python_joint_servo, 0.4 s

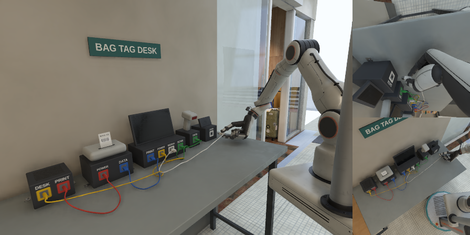R joints 11 36 99 -107 -74 -95, 661 118 910, 24 96 -15, -19 -10 -98, 0, tips 22 53 176, 23 82 178, 10 64 88, -14 61 78, -31 60 71. Torso joints 499. Base. Camera -395 681 1268, 95 -23 -20, -24 -97 -5
arm.servo_j([0.198, 0.634, 1.734, -1.861, -1.292, -1.653])
arm.gripper.move(0.000)
arm.move_thumb(0.022, 0.053, 0.176)
arm.move_index(0.023, 0.082, 0.178)
arm.move_middle(0.010, 0.064, 0.088)
arm.move_ring(-0.014, 0.061, 0.078)
arm.move_little(-0.031, 0.060, 0.071)
torso.move(0.499)
base.move(0.000, 0.000, 0.000)

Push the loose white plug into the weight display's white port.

arm.servo_j([0.190, 0.660, 1.715, -1.836, -1.289, -1.671])
arm.move_thumb(0.023, 0.068, 0.171)
arm.move_index(0.026, 0.065, 0.172)
arm.move_middle(0.009, 0.064, 0.088)
arm.move_little(-0.031, 0.061, 0.071)
